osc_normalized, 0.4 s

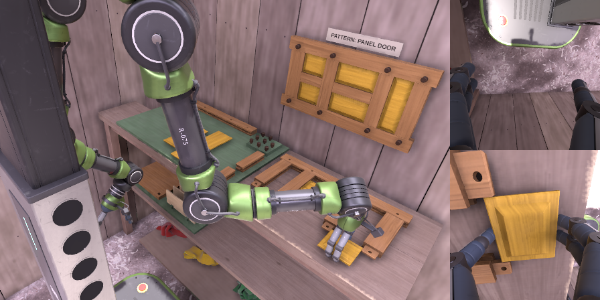R 435 -527 867, -3 0 -100, -100 1 3, 78, tips 0 -47 145, 12 48 146, -12 48 146. L 109 220 619, -17 0 -98, -98 0 17, 126, tips 0 75 145, 12 -74 147, -12 -74 147. Base. Camera -263 -681 1574, 63 56 -54, 69 -73 5

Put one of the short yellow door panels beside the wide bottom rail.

[0.309, -0.008, 0.000, 0.000, 0.000, 0.000, 0.00, 0.000, 0.000, 0.000, 0.000, 0.000, 0.000, 0.000, 0.000, 0.000, 0.000, 0.000, 0.000, 0.000, 0.000, 0.000, -1.00, 0.000, 0.000, 0.000, 0.000, 0.000, 0.000, 0.000, 0.000, 0.000, 0.000, 0.000, 0.000]
